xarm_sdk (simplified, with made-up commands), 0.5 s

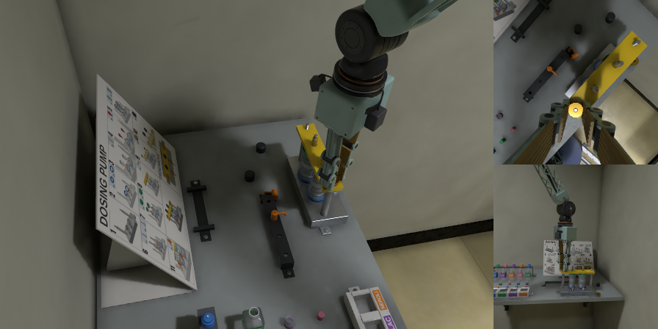R 312 -634 167, 1 0 -100, -83 -56 0, 27. Base. Camera 658 -42 885, -18 -66 -73, -98 22 4
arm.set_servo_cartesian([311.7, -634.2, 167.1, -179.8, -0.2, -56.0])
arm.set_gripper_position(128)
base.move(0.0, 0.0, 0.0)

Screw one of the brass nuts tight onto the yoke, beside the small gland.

arm.set_servo_cartesian([311.6, -634.4, 168.1, -180.0, -0.2, -49.5])
arm.set_gripper_position(178)
base.move(-0.1, 0.0, 0.0)
